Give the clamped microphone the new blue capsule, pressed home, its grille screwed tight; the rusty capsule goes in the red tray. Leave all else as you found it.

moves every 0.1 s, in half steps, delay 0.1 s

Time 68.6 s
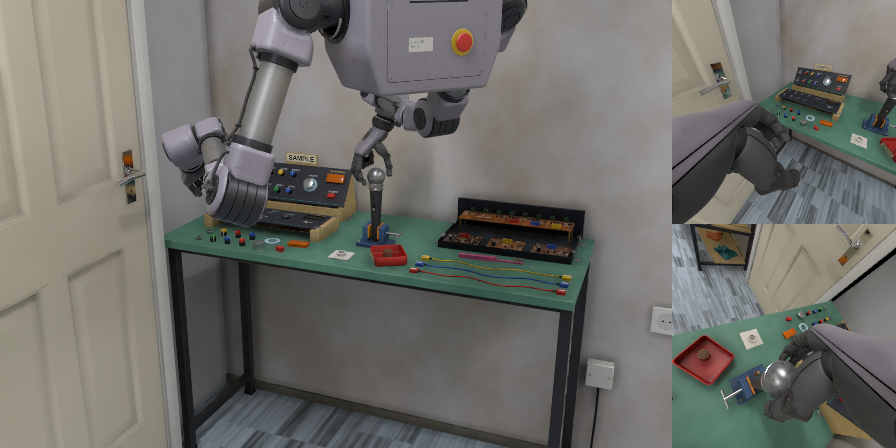C518 R525633765525596510410527465060t515509624i524585626m505584625r489540566l473538559e555574697 L431620674549583526544502410040t515481624i523426625m505426625r489460566l473463559e455590567

R503500497498384501500
R501498497498402501500t500505500i500495500m500495500
R501498497500422500500t500504500i500495500m500495500
R501500497499454498500t500504500i500495500m500495500
R500500500499486498500t500499500i499495500m500495500
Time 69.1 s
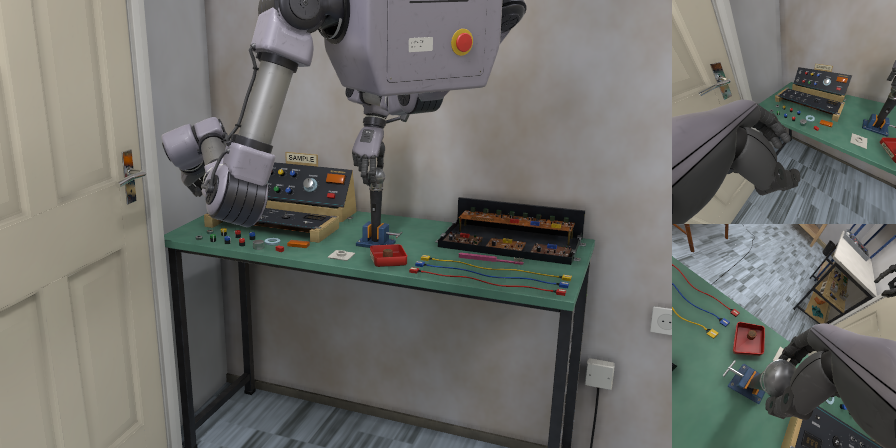C518 R525633765508597525470526408048t515515625i523578626m505576625r489540566l473538559e547564703 L431620674549583526544502410040t515481624i523426625m505426625r489460566l473463559e455590567

R498500501500524500500i499494500m500501500
R498500501500556500500t500503500i500498500m500499500
R499500503500584500500t500512499i500496499m500496499r500500498l500500499
R498500505500608500500t501519497i500494498m500492498r500500497l500500497
R497500503500616500500t502519497i499492498
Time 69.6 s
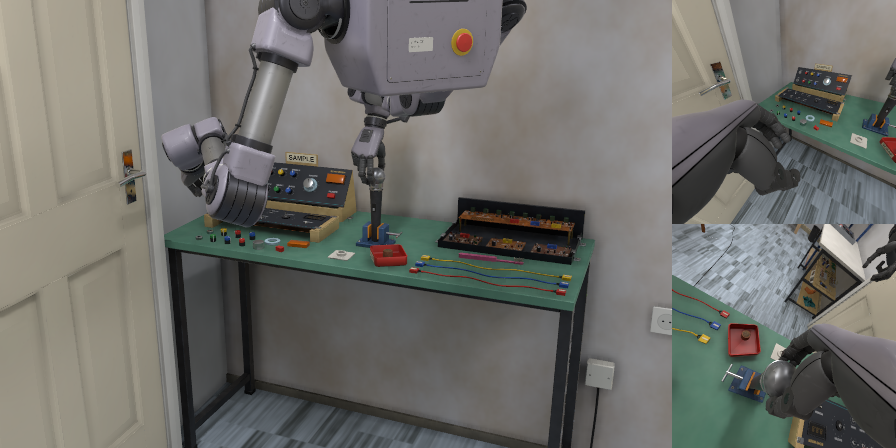C518 R525633765518597519434526429045t514516625i523576626m505575625r489540565l473538558e553570700 L431620674549583526544502410040t515481624i523426625m505426625r489460566l473463559e455590567

R497500503500620500500t503518497i499490499m500491498r500500497l500500498
R499500503500618500500i499490499r500500497l500500498
R499500503503618501500t503518497l500500498
R499500503503618501500i499490498r500501497l500500498
R501500502500616500500
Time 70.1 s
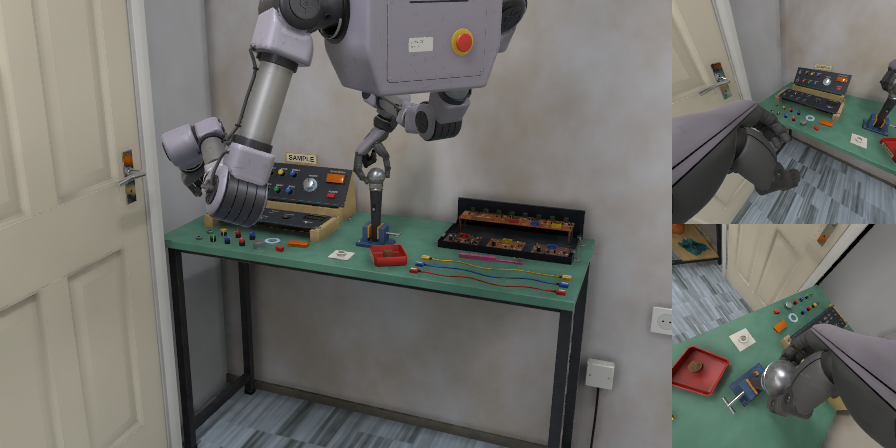C518 R525633765525597493407526526043t514516624i523575626m505574625r489541560l473538555e559582687 L431620674549583526544502410040t515481624i523426625m505425625r489460566l473463559e455590567

R501500502500620500500r500501497l500501498
R501500502502620499500
R502500499502618499500
R502500499500618500500t504519497r500501499l500501499
R502500499500620500500
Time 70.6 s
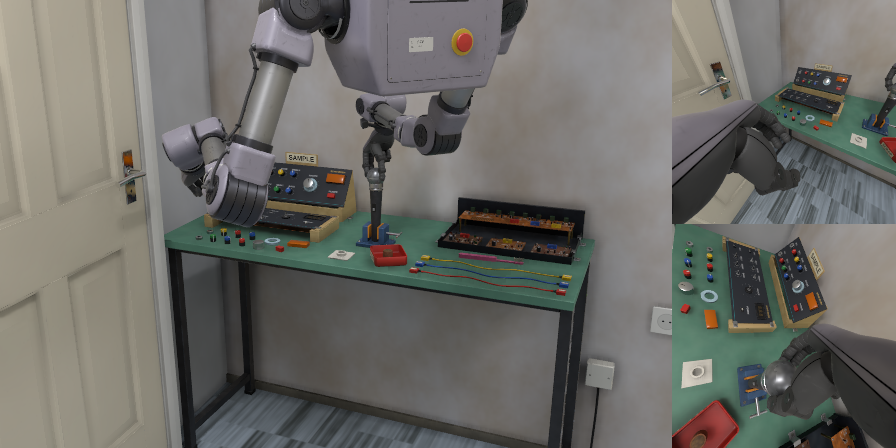C518 R525633765505597474480526594043t514516624i523575626m505574625r488542557l473539552e554586678 L431620674549583526544502410040t515481624i523426625m505426625r489460566l473463559e455590567

R501500497499620498500
R501500497501620497500
R499500498501620497500
R498500496499620498500
R498500496500618500500
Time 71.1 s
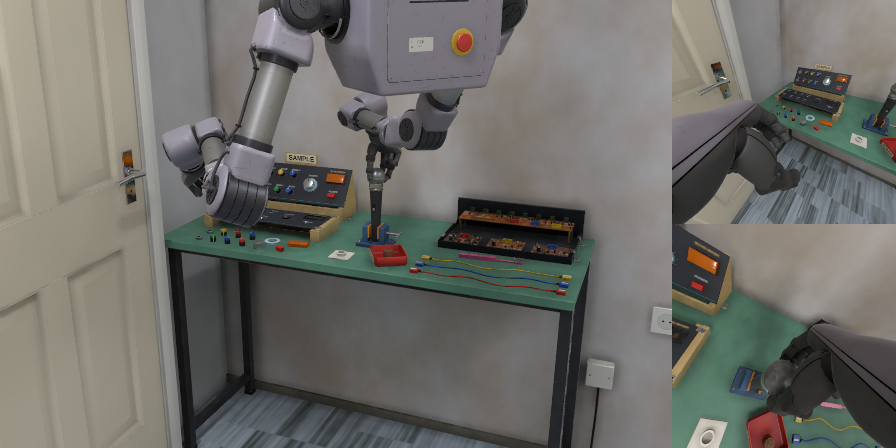C518 R525633765480597484575526561043t515516625i523575625m505574625r488543556l472539552e545580682 L431620674549583526544502410040t515481624i523426625m505426625r489460566l473463559e455590567

R498500496500618500500
R498500496499618498500t503515498i499492499m500493498l500501499
R497498497499602498500t501506499i500497499m500497499
R497498499499580498500t500499500i500501500m500501500l500499500
R498500501498548501500l500499501
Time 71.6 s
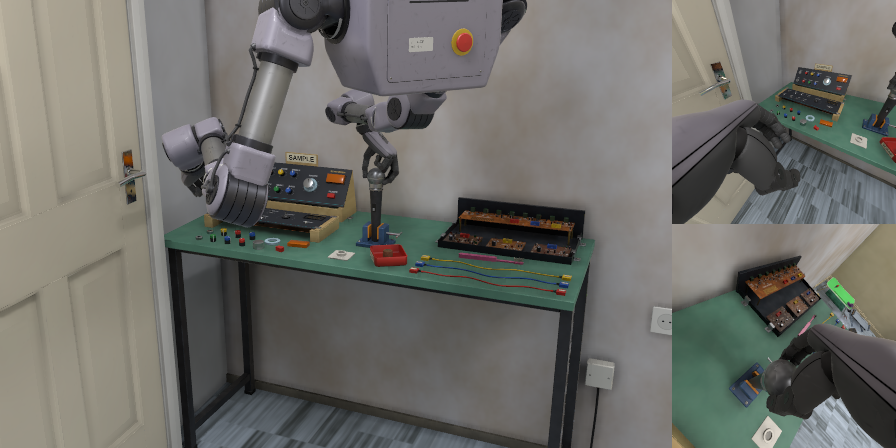C518 R525633765476597509592526470044t515516624i523576625m505575625r488543556l472540551e541570693 L431620674549583526545502410040t515481624i523426625m505426625r489460566l473463559e455590567

R500498500t500499500
Rt500499500i500501500m500500499
Rt500498500i500502500m500502500
Rt500494500i501507500m500507500r500499502l500499502
Ri501507500m500509500r500499505l500499504
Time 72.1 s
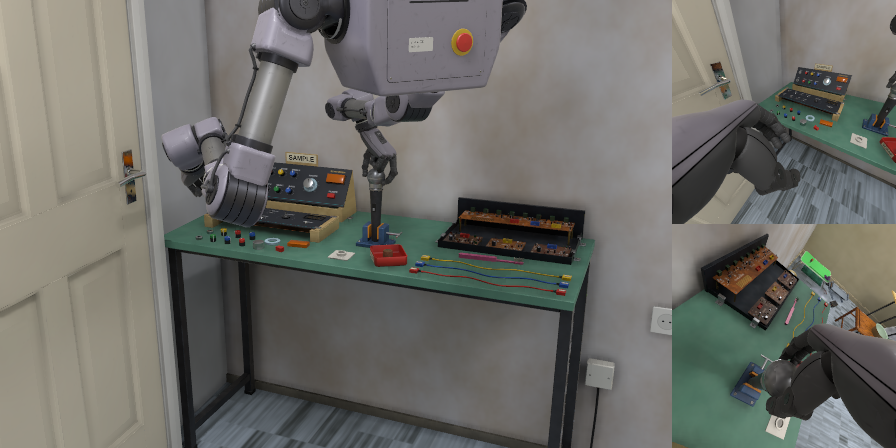C518 R525633765476596512587526458050t514513625i523578626m505578625r488543556l472539552e541569694 L431620674549583526544502410040t515481624i523426625m505426625r489460566l473463559e455590567

Rt501497500m500506500r500499505l500499505
R500502500499498498500m500502500r500499506l500499505
R501502502500476500500r500499505
R499500503500448500500r500499504l500500502
R501500502500418500500l500500501
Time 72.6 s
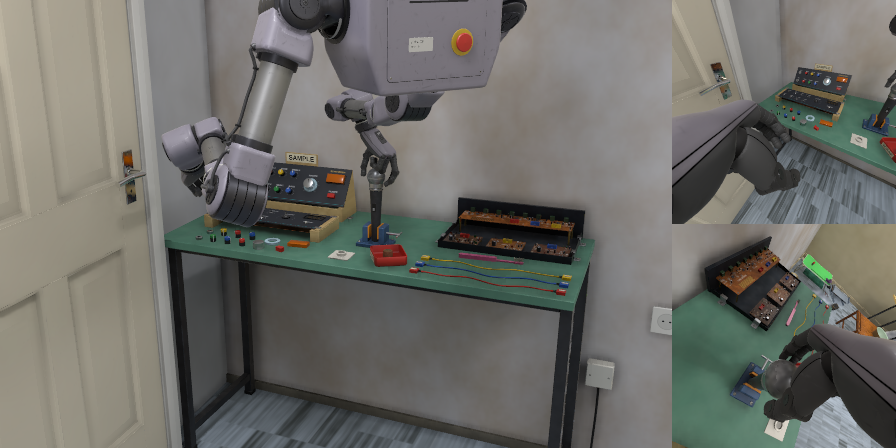C518 R525633765475597508591526469061t515509625i524585626m505585625r489541565l473538559e541571692 L431620674549583526544502410040t515481624i523426625m505425625r489460566l473463559e455590567

R499500503500396500500
R500502504500386500500
R499502503500382500500
R497500503503384501500
R497500503501384502500
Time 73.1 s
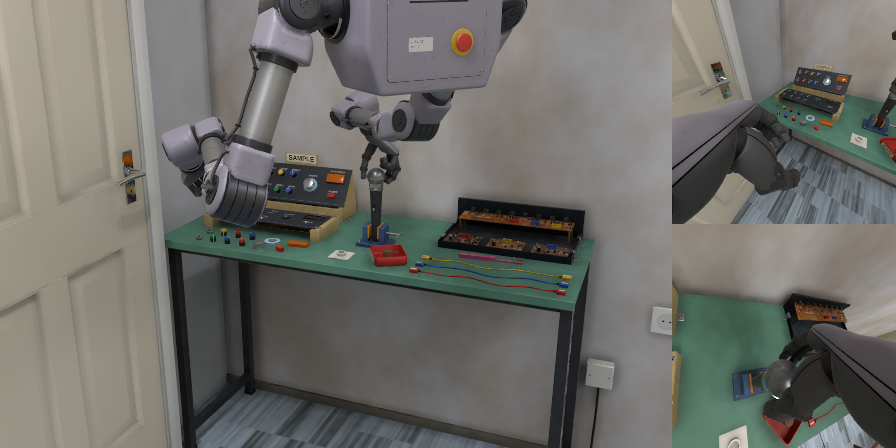C518 R525633765480597484577526559061t515509625i524585626m505585625r489540566l473538559e546582680 L431620674549583526544502410040t515481624i523426625m505425625r489460566l473463559e455590567

R497500503500382500500
R496500502500380500500
R496500500501384502500
R496500500501384502500
R497500499500384500500
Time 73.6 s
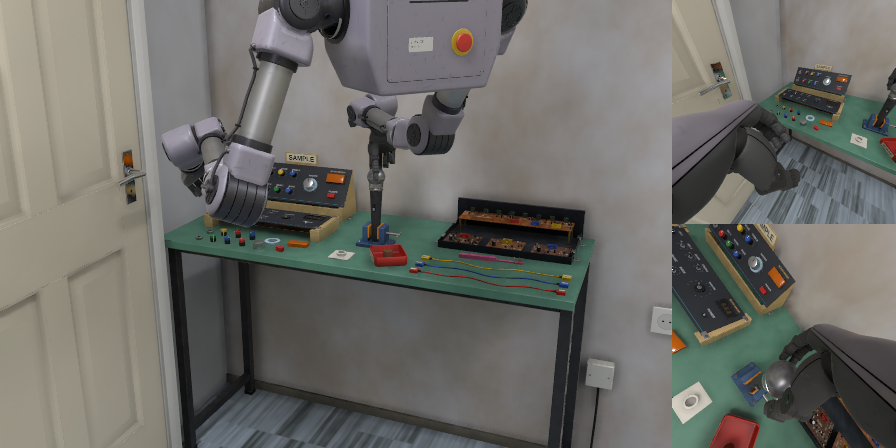C518 R525633765505597475483526595061t515509625i524585626m505585625r489540566l473538559e555586679 L431620674549583526544502410040t515481624i523426625m505426625r489460566l473463559e455590567

R495500498498384501500
R496500495498382501500
R497500497499380503500
R498500496498380501500
R498498496498380501500
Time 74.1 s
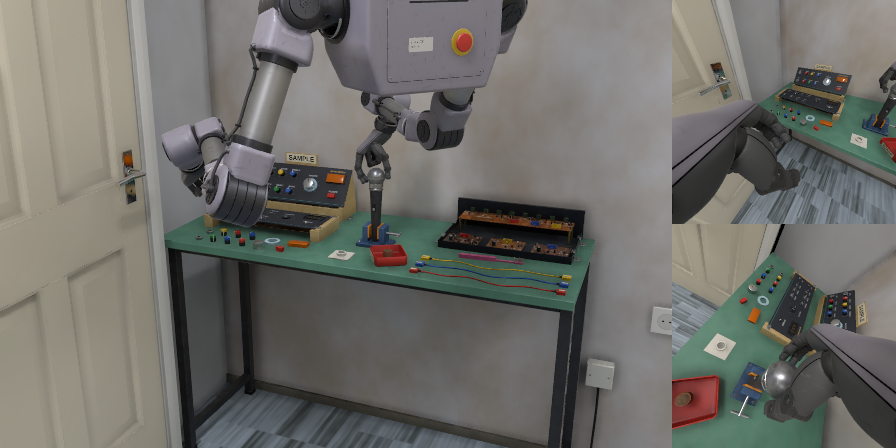C518 R525633765526596495406526520061t515509625i524585626m505585625r489540566l473538559e559581689 L431620674549583526544502410040t515481624i523426625m505426625r489460566l473463559e455590567

R500498496498380501500
R502498495498382501500i500499500m500499500
R502500495498382501500t500504500i500496500m500496500
R500500496497382499500i500495500m500495500
R501498497497396499500t500504500i500495500m500495500
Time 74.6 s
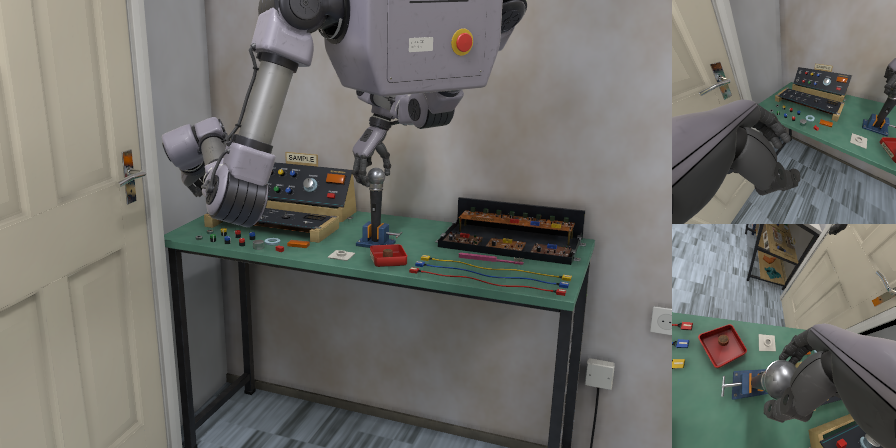C518 R525633765518597519431526432056t515511625i524582626m505582625r489540566l473538559e551569701 L431620674549583526544502410040t515481624i523426625m505426625r489460566l473463559e455590567

R502498499500418500500t500504500i500495500m500495500
R504500498500450500500t500504500i500495500m500495500
Rt500504500i500495500m500495500
R498500501500518500500t500499500i499495500m500495500
R496500502500550500500t500501500i500499500m500499500
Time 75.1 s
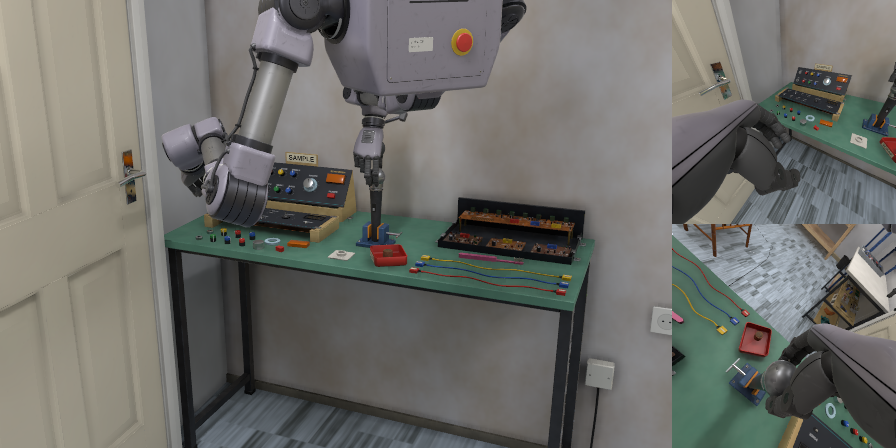C518 R525633765508597525472526408046t515514625i523576626m505575625r489540566l473538559e547564703 L431620674549583526544502410040t515481624i523426625m505426625r489460566l473463559e455590567

R496500502500578500500t500509499i500496499m500497499r500500499l500500499
R497500503500598500500t501517497i500494498m500495498r500500497l500500497
R499500503500610500500t502519497i499492499m500493498
R499500503500612500500i499491499r500500497l500500498
R499500503501610502500t503518497i499490499m500491498r500500497l500500498
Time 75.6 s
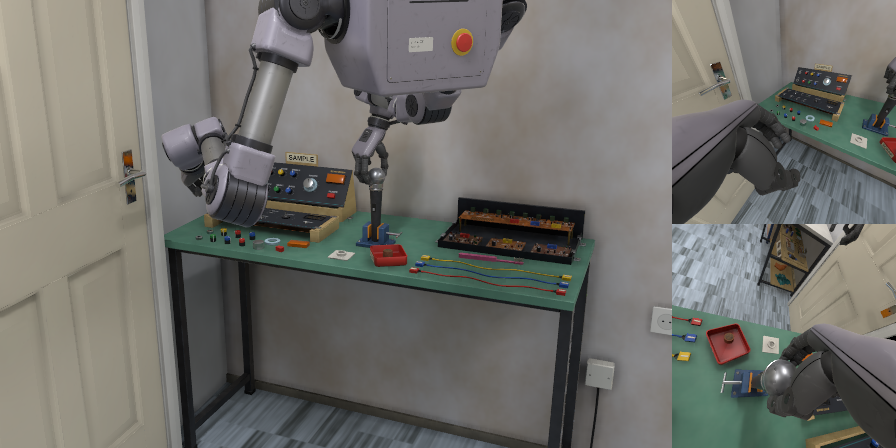C518 R525633765524596511414526457043t514516624i523575625m505574625r489540563l473538557e556575696 L431620674549583526544502410040t515481624i523426625m505425625r489460566l473463559e455590567

R499500503501610502500i499490498l500500498
R499500503500610500500r500500497l500500498
R501500502500612500500
R501500502500612500500t504518497r500501497l500501498
R501500502502610499500
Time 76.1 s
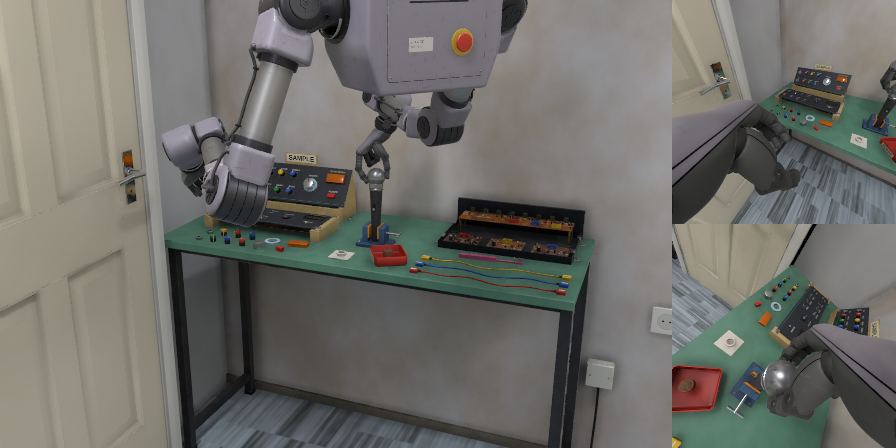C518 R525633765522597486418526551043t514516624i523575625m505574625r489540559l473538554e559584685 L431620674549583526544502410040t515481624i523426625m505426625r489460566l473463559e455590567

R500500500502610499500
R502500499502612499500r500501499l500501498
R502500499500612500500
R499500498500612500500
R499500498499612498500r500501499l500501499
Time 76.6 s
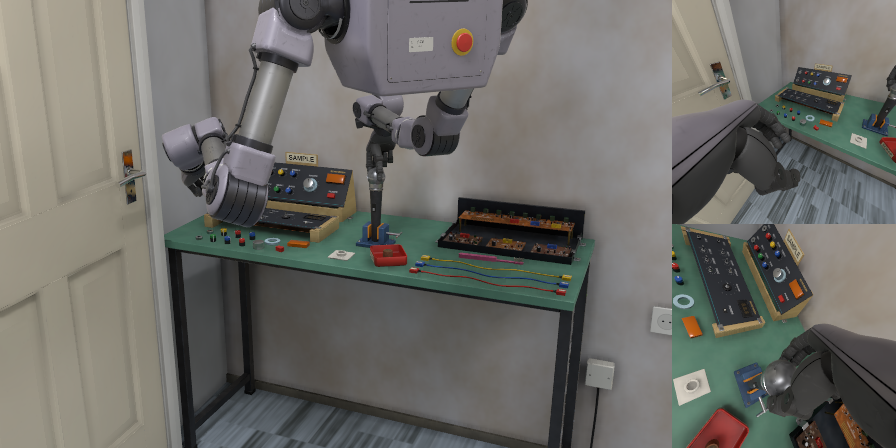C518 R525633765499597474500526597043t515516624i523575625m505574625r488542557l472539551e553586678 L431620674549583526544502410040t515481624i523426625m505425625r489460566l473463559e455590567

R499500498499610498500
R499498498499612498500
R498498496499610498500
R498498496499612498500
R498498496499610498500
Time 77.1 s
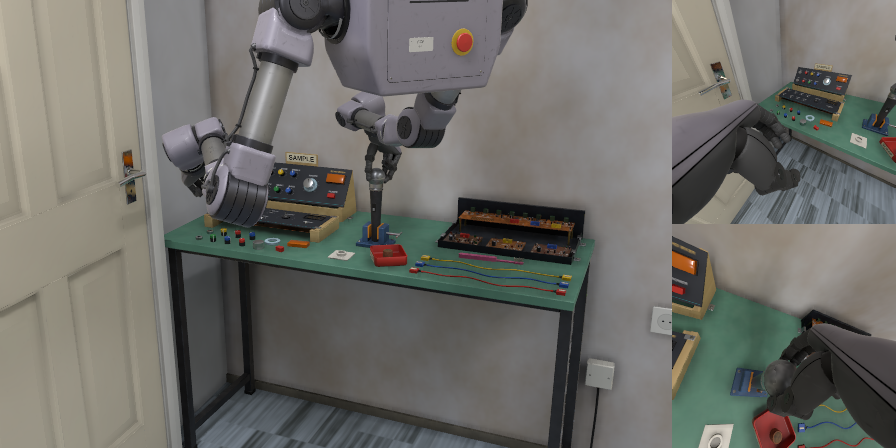C518 R525633765477596486583527550043t515516624i523575625m505574625r488543556l472540550e545579683 L432620674549583526544502410040t515481624i523426625m505426625r489460566l473463559e455590567

R497498497499610498500
R497498497499610498500t503516498i499491499m500493498
R497498499500594500500t501506499i500496499m500497499
R497498499500576500500t500499500i500500499m500501500
R498498501499548498500i500501500
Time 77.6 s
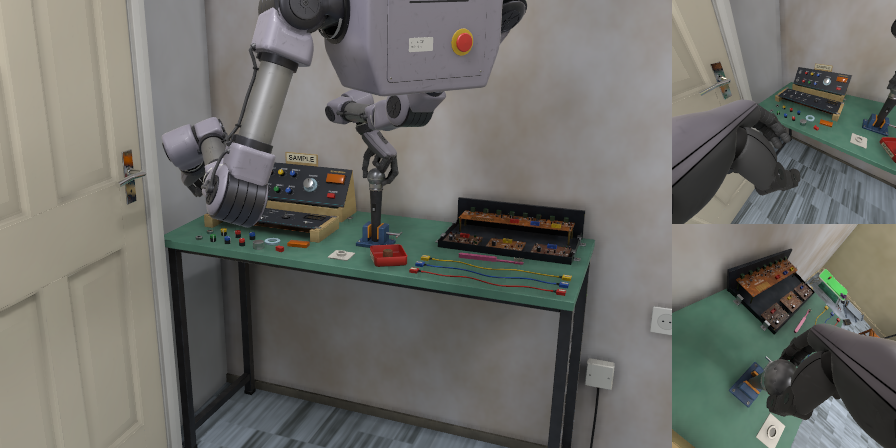C518 R525633765477596512586527457045t514515624i523576625m505575625r488543556l472540550e541569694 L431620674549583526545502410040t515481624i523426625m505426625r489460566l473463559e455590567

Rt500499500
Ri500501500m500501500
Rt501498500i500501500m500501500
Rt501494500i501506500m500507500r500499502l500499502
Rt501493500i501507500m500510499r500499505l500499504
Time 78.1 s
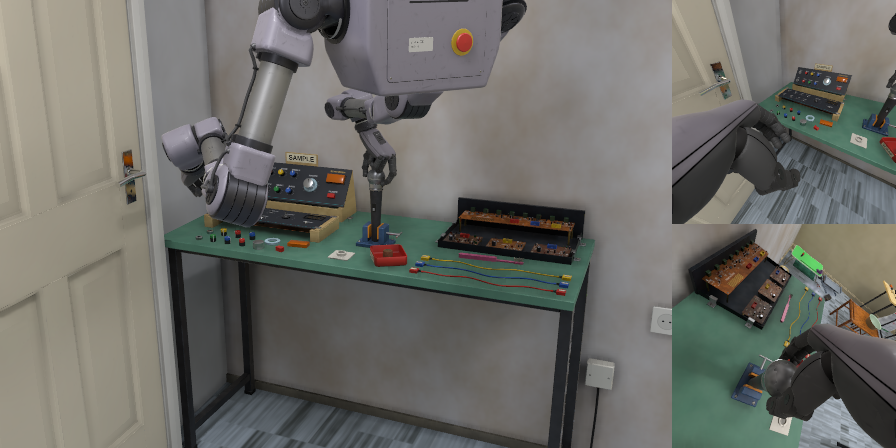C518 R525633765478597514583526451049t515513624i523578625m505577625r488543556l472540550e540567696 L431620674549583526544502410040t515481624i523426625m505426625r489460566l473463559e455590567

Rt500496500m500507500r500499505l500499505
Rt500499500m500502500r500499505l500499505
R500500500500484500500t500501500r500499505l500499504
R501500502500458500500r500499504l500499504
R501502502498428501500r500499503
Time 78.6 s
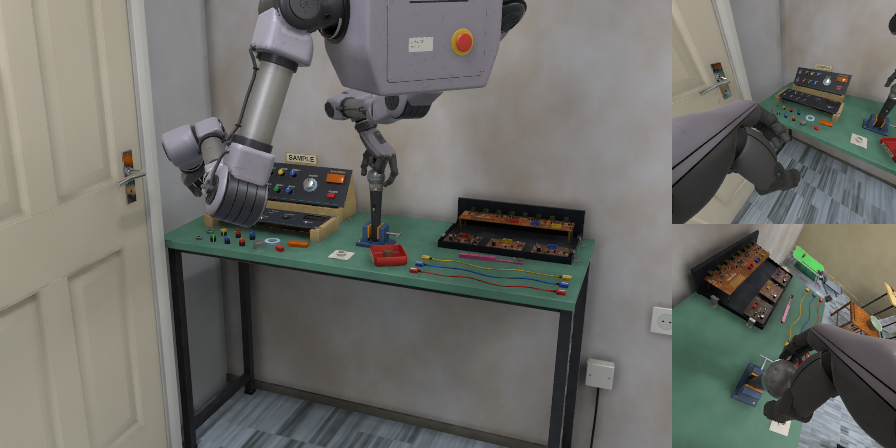C518 R525633765477597512587526458061t515509624i524585625m505585625r489541564l473538558e541569694 L431620674549583526544502410040t515481624i523426625m505426625r489460566l473463559e455590567

R501502502498406501500
R499502503501394502500
R499502503501388502500
R499500503502388499500
R497500503502390499500
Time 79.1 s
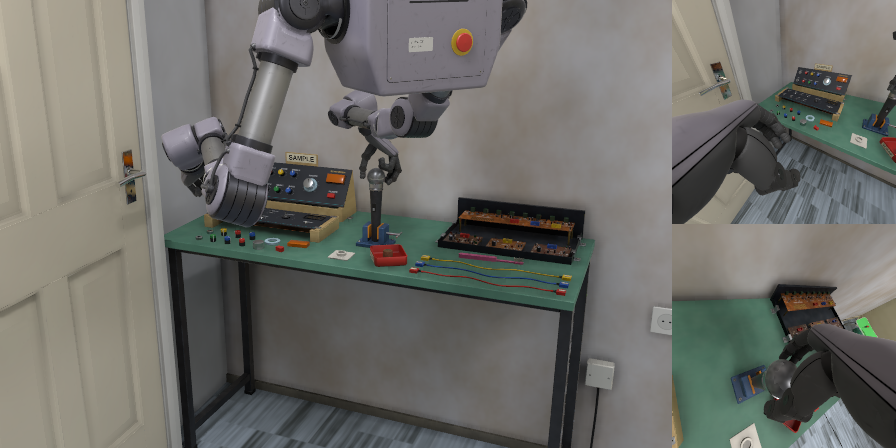C518 R525633765476596488587527542061t515509624i524585625m505585625r489540566l473538560e545580682 L431620674549583526544502410040t515481624i523426625m505425625r489460566l473463559e455590567

R497500503500388500500
R497500503500390500500
R496500502500388500500
R496500500500388500500
R496500500501390502500
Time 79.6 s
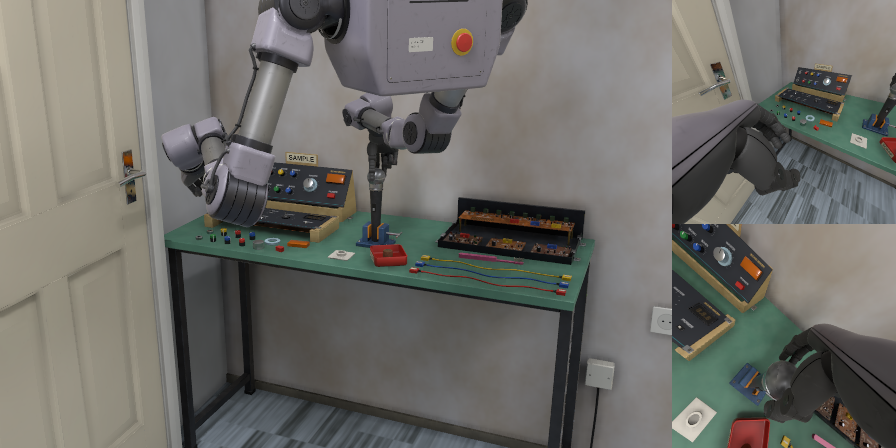C518 R525633765498597474510526596061t515509624i524585625m505585625r489540566l473538560e553585678 L431620674549583526544502410040t515481624i523426625m505425625r489460566l473463559e455590567

R497500499499390503500
R497500497498388501500
R497500497500388500500
R497500497500390500500
R498500496498392501500
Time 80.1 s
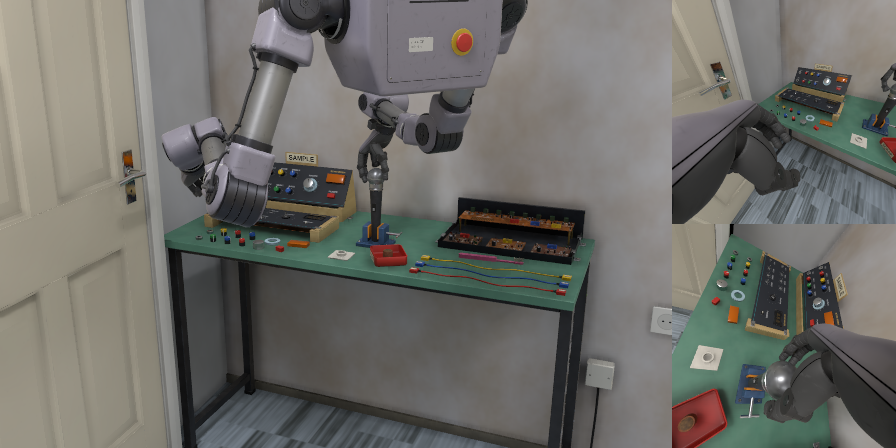C518 R525633765521597485423526558060t515509624i524585625m505585625r489540566l473538560e559584685 L431620674549583526544502410040t515481624i523426625m505425625r489460566l473463559e455590567

R498500496498390501500
R500500496498390501500
R500500496498392501500
R502498495498390501500t500501500i500499500
R500498496498388501500t500504500i500496500m500496500
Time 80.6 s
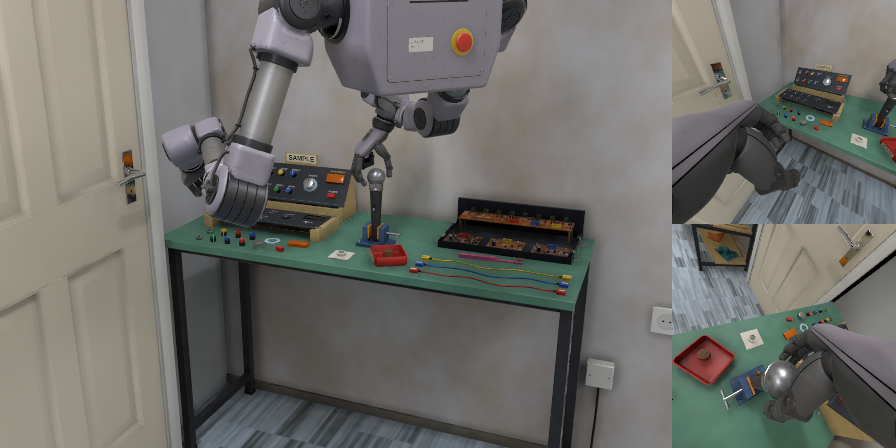C518 R525633765524597509410526466060t515509624i524585625m505585625r489540566l473538560e555574697 L431620674549583526544502410040t515481624i523426625m505426625r489460566l473463559e455590567

R503500497500388500500t500505500i500495500m500495500
R504500498500402500500t500505500i500495500m500495500
R503498497499418498500t500504500i500495500m500495500
R502498499499448498500t500504500i500495500m500495500
R500500500500476500500t500499500i500495500m500495500
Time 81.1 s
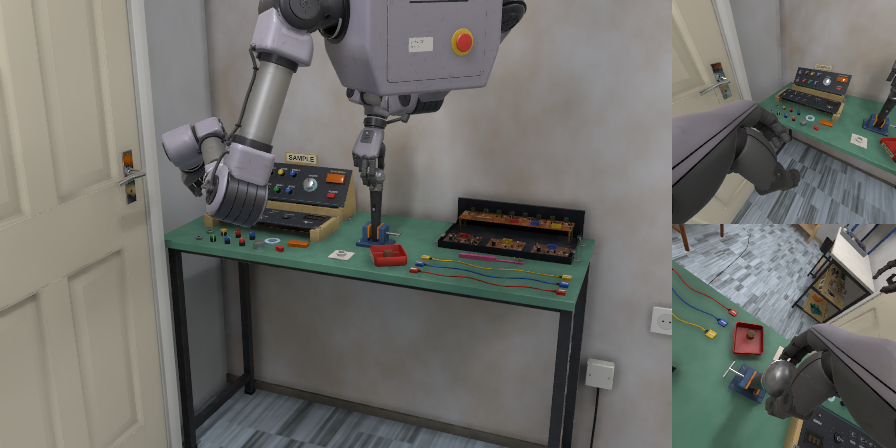C518 R525633765509597524469526409048t516514624i523578625m505578625r489540566l473538560e547564703 L431620674549583526544502410040t515481624i523426625m505426625r489460566l473463559e455590567

Ri500501500m500495500
Rt500509499i500496500m500496499
R498500501500518500500t501526495i499488498m500489496r500500497l500500498
R498500501500544500500t503540488i498480495m500482493
R496500502500572500500t504541487i498479495m500481493r500500497l500500497
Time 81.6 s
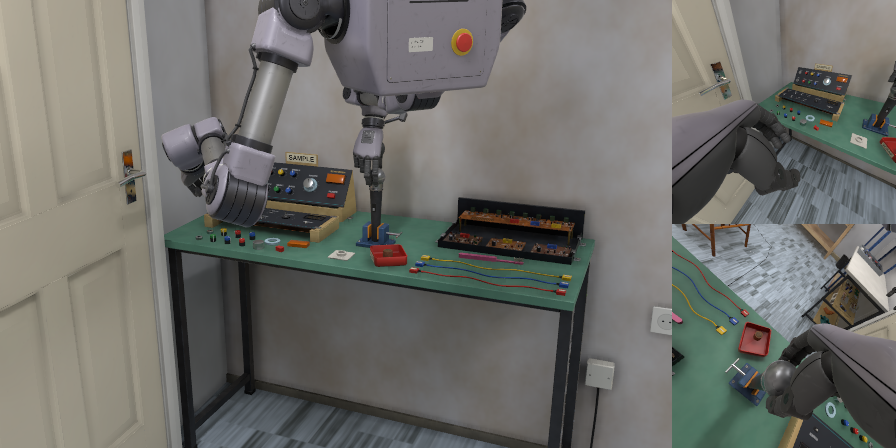C518 R525633765509597524465526410043t515516624i523575625m505574625r489540564l473538558e548565703 L431620674549583526544502410040t515481624i523426625m505425625r489460566l473463559e455590567

R496498502500594500500t505542485i498478494m500479492r500500497
R497498503500606500500l500500498
R497500503500608500500r500500497l500500498
R497498503501610502500r500501497l500500498
R497498503501612502500
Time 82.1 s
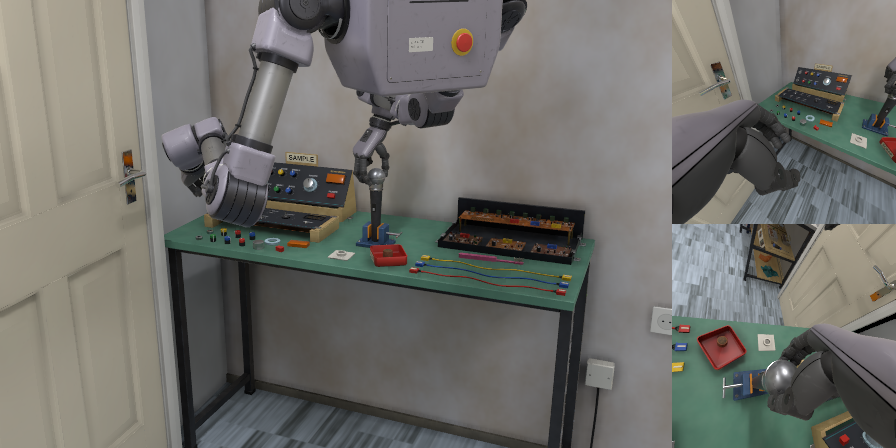C518 R525633765525596508408526471042t514517624i523575625m505574625r489540560l473538555e557577694 L431620674549583526544502410040t515481624i523426625m505425625r489460566l473463559e455590567

R498500505500610500500r500501498l500501498
R500500504500610500500
R500498504502608499500t506542485r500501498l500501498
R502498504502608499500
R502498504500610500500
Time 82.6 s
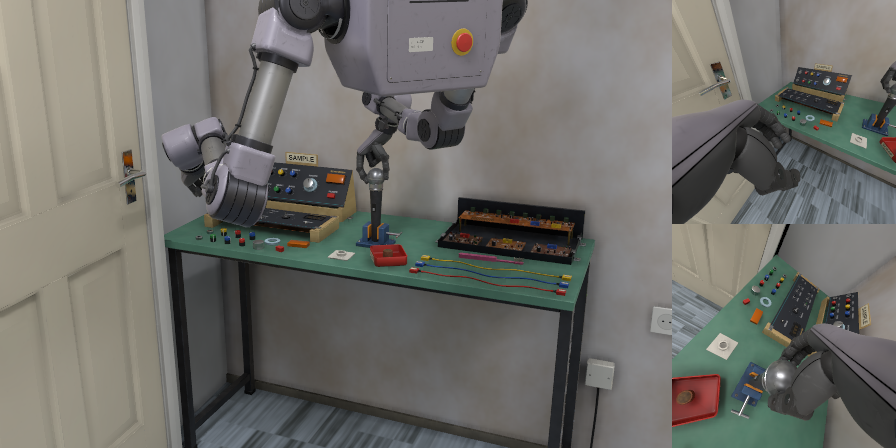C518 R525633765520596483426526562042t514518624i523575625m505574625r488542557l473539552e558585683 L431620674549583526544502410040t515481624i523426625m505426625r489460566l473463559e455590567

R501498502500612500500t507542485r500501499l500501499
R503500501502608499500
R503500501501608497500
R502498499501608497500
R502498499501610497500
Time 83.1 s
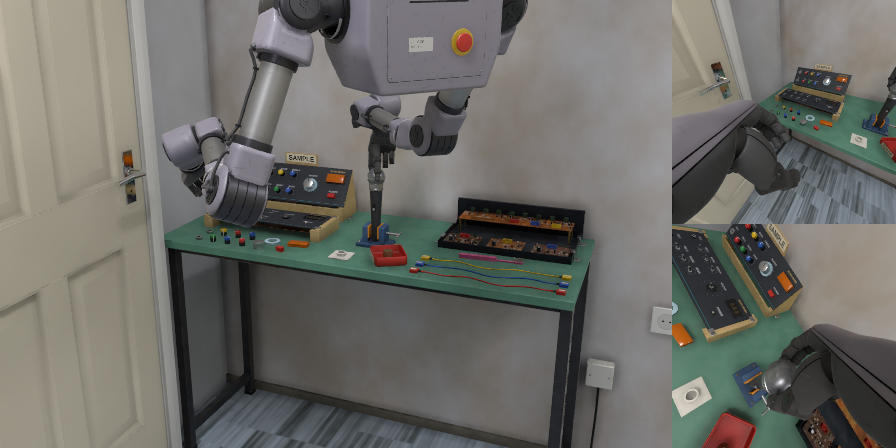C518 R525633765496596474514527595042t515518624i523575625m505574625r488543555l472540551e551585678 L431620674549583526544502410040t515481624i523426625m505426625r489460566l473463559e455590567

R501498497499610498500
R501498497499608498500
R501498497499610498500
R501498497499612498500
R498498496499610498500
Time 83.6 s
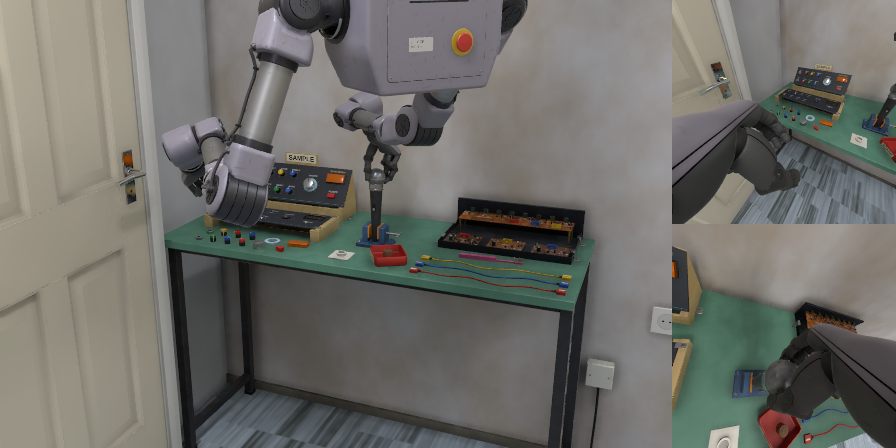C518 R525634765475596490588527540042t515518624i523575625m505574625r488543555l472540551e544578684 L431620674549583526544502410040t515481624i523426625m505426625r489460566l473463559e455590567

R498498496499610498500
R498498496499600498500
R498498496497582499500
R498498496497554499500
R499498498497526499500
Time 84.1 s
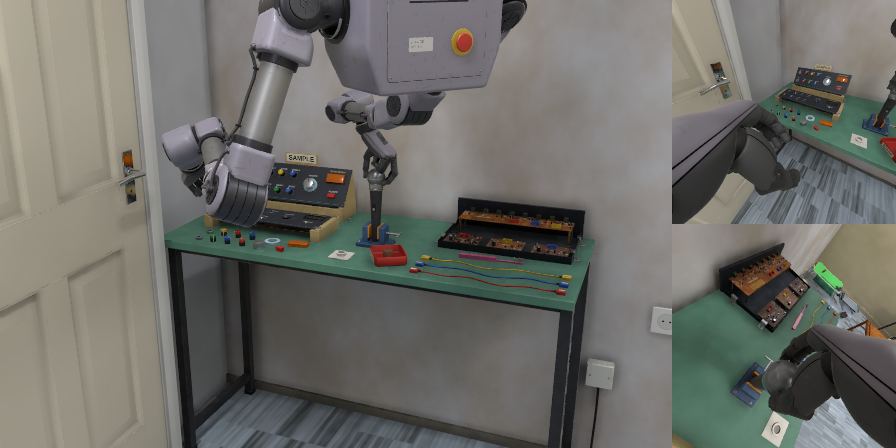C518 R525634765476596512587527459041t511518624i523575625m505574625r488543555l472540551e541569694 L431620674549583526544502410040t515481624i523426625m505426625r489460566l473463559e455590567

Rt512541485i498478494
R499498498
Rt514541485
hold
Rt515541485
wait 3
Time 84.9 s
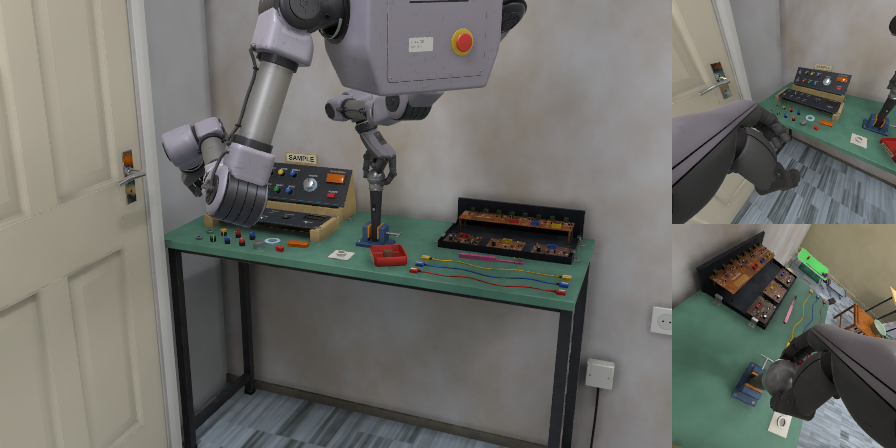C518 R525634765477596513585526455041t512518624i523575625m505574625r488543555l472540551e541568695 L431620674549583526544502410040t515481624i523426625m505426625r489460566l473463559e455590567

Rt515542485i498477494m500479493
R500496500
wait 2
Rt514540486i498478494m500480493
R501496502t508520496i499489498m500490497
R501494502t499500500i500500501m500499500
Rt500499500i500501500m500501500
R501494502
Rt501500499i500500499m500500499
R501494502t501499500i500501500m500500499
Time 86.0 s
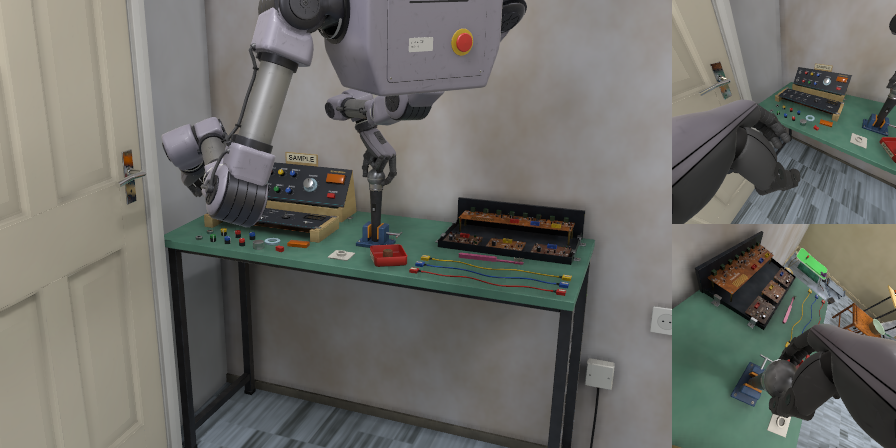C518 R525633765477597512585526454046t512516624i523578626m505577626r488543555l472540551e541568695 L431620674549583526544502410040t515481624i523426625m505426625r489460566l473463559e455590567

R501488502500498500500t501495500i500504500m500504500r500500501l500500501
R500478500500494500500t502492500i501508500m500508500r500499505l500499504
R500468500500482500500t502492500i501512499m500511499l500499504
R500462500500470500500t502493500m500510499r500499505l500499505
R504460500499460498500i500504500m500504500r500499505l500499504
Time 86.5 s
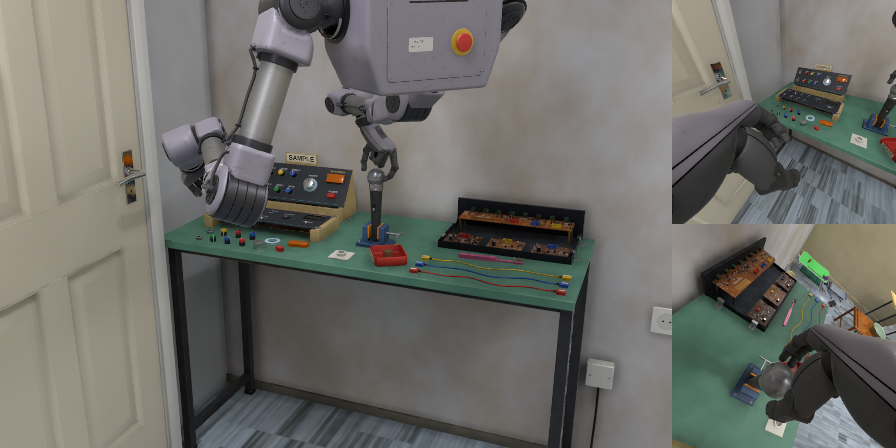C518 R525627765476597511589526462065t514508624i524588625m505587625r488542560l473539555e541570693 L431620674549583526544502410040t515481624i523426625m505426625r489460566l473463559e455590567

R512462501501454497500i500499500r500499505l500499504
R526472500505452496500r500499504
R540484498507450490500i500498500m500499500
R550490494505452487500
R554488489504454485500
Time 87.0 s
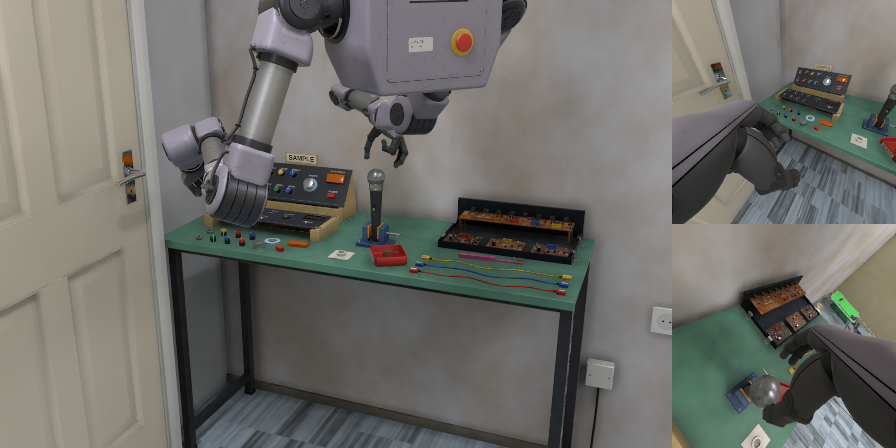C518 R532620764478598503598522503070t515504624i524589625m505589625r489540566l473538560e545578685 L431620674549583526544502410040t515481624i523426625m505425625r489460566l473463559e455590567

R559482485505454482500
R557480481504456479500
R553480481501462478500
R545482483500470480500
R532486488501480487500
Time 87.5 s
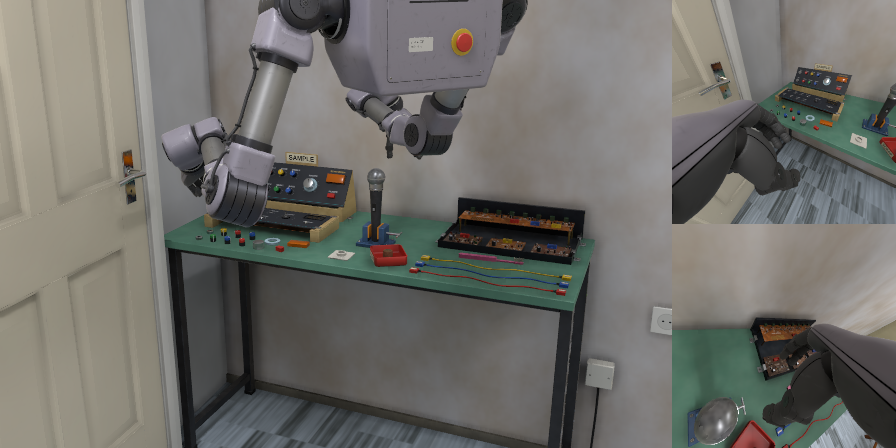C518 R547615760495600500591505541069t515504624i524588625m505589625r489540566l473538560e553587674 L431620674549583526544502410040t515481624i523426625m505425625r489460566l473463559e455590567

R518492492499488492500
R507496497
hold
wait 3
R498502501
hold
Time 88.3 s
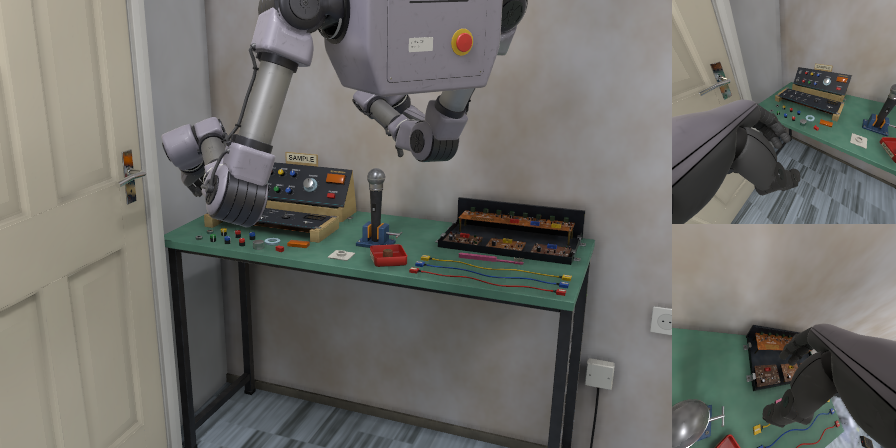C518 R551613759500600500588500548069t515504624i524588625m505589625r489540566l473538560e554588673 L431620674549583526544502410040t515481624i523426625m505425625r489460566l473463559e455590567

hold
hold
hold
hold
hold
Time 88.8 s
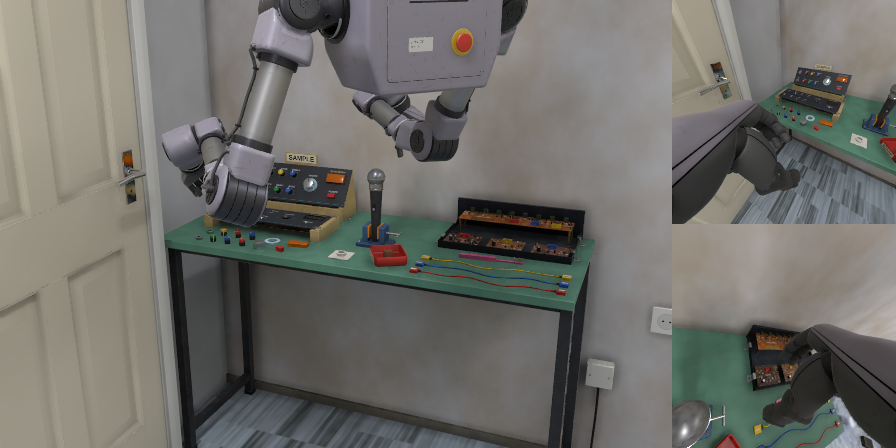C518 R551613759500600500588500548069t515504624i524588625m505589625r489540566l473538560e554588673 L431620674549583526544502410040t515481624i523426625m505426625r489460566l473463559e455590567

hold
hold
hold
hold
hold
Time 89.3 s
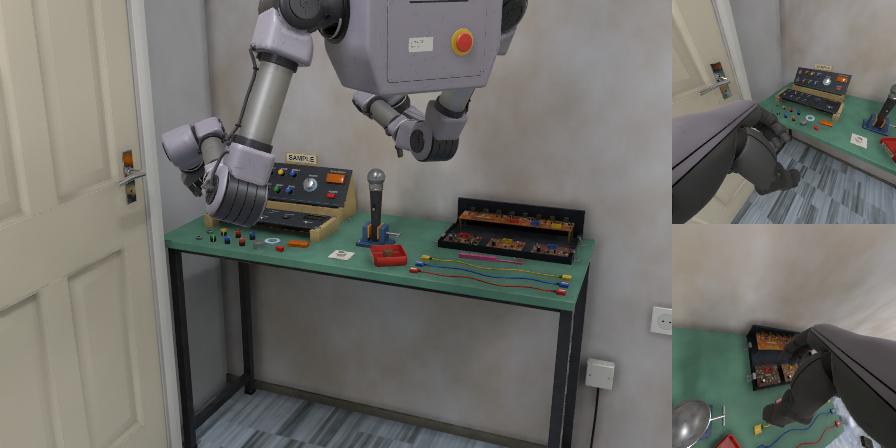C518 R551613759500600500588500548069t515504624i524588625m505589625r489540566l473538560e554588673 L431620674549583526544502410040t515481624i523426625m505425625r489460566l473463559e455590567

done
